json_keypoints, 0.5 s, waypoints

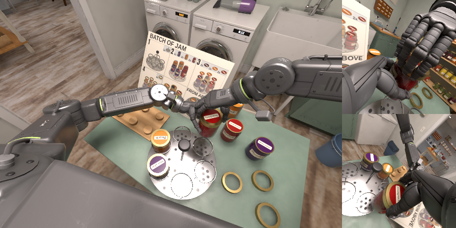R 404 -21 215, 0 -1 -100, -6 100 -1, 65, tips 12 -2 105, 19 75 106, 3 77 106, -11 73 102, -23 74 92. L 410 -21 159, -61 -72 -34, -76 65 0, 64, tips 12 -3 105, 18 -79 106, 3 -80 105, -11 -80 102, -23 -75 92. Base. Camera 123 21 600, 54 17 -82, 30 -95 0
{"right": {"points": [403.6, -20.0, 334.9, 406.4, -63.8, 215.3, 401.1, 21.5, 214.5], "thumb": [11.9, -2.1, 104.9], "index": [18.6, 75.2, 105.7], "middle": [3.3, 76.6, 105.9], "ring": [-10.9, 72.7, 102.2], "little": [-23.4, 74.2, 91.6]}, "left": {"points": [482.9, 65.1, 200.0, 377.9, 6.1, 159.0, 442.1, -48.2, 159.1], "thumb": [12.4, -3.0, 105.0], "index": [17.8, -79.0, 105.7], "middle": [3.3, -80.3, 105.3], "ring": [-10.6, -79.7, 102.1], "little": [-23.3, -75.0, 91.6]}, "base": [0.0, 0.0, 0.000]}

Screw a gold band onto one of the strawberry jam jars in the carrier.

{"right": {"points": [404.2, -18.5, 336.0, 382.2, -47.9, 216.3, 424.5, 9.1, 215.6], "thumb": [12.6, 39.3, 100.8], "index": [16.9, 53.1, 103.8], "middle": [3.8, 60.0, 103.6], "ring": [-9.7, 63.5, 101.9], "little": [-23.3, 74.6, 91.4]}, "left": {"points": [483.3, 68.0, 200.9, 384.1, 4.1, 160.0, 437.0, -40.5, 159.8], "thumb": [16.0, -46.6, 94.8], "index": [17.4, -53.9, 104.8], "middle": [3.3, -64.2, 104.1], "ring": [-9.8, -70.2, 102.6], "little": [-23.3, -75.3, 91.7]}, "base": [0.0, 0.1, 0.000]}
